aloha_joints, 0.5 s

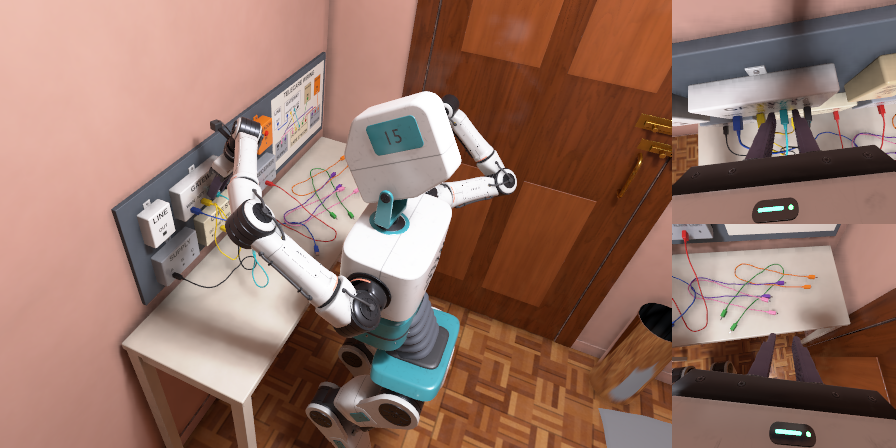R joints 99 132 -51 125 -72 101 12, 202 -529 229, 48 -12 -87, -25 -97 -1, 31. L joints 128 9 -104 70 -76 83 60, 585 30 280, 47 1 -88, 2 -100 0, 31. Torso joints 248. Base. Camera -147 877 1117, 29 -70 -66, -90 -43 6
[2.239, 0.161, -1.814, 1.223, -1.334, 1.442, 1.043, 0.24, 1.726, 2.311, -0.885, 2.189, -1.252, 1.758, 0.203, 0.24, 0.248, 0.000, 0.000, 0.000]

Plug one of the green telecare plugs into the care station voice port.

[2.360, 0.265, -1.753, 1.411, -1.258, 1.472, 1.028, 0.24, 1.785, 2.277, -0.984, 2.163, -1.199, 1.723, -0.038, 0.24, 0.247, 0.000, 0.000, 0.000]
